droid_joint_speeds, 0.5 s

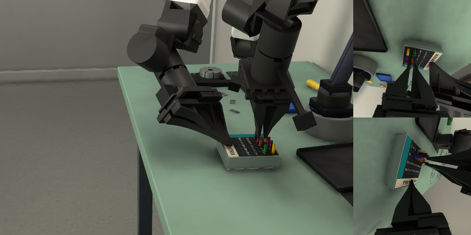R joints 46 25 114 9 42 26, 238 82 34, -28 78 -56, -42 43 80, 0. L joints 55 -17 134 45 76 -38, 183 101 56, -2 -38 -92, 100 -7 1, 9. Camera 487 815 397, -20 -90 -39, -98 20 3

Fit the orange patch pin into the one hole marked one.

[0.00, 0.00, 0.00, 0.00, 0.00, 0.00, 1.00, 0.00, 0.02, 0.07, -0.09, 0.00, 0.00, 0.88]
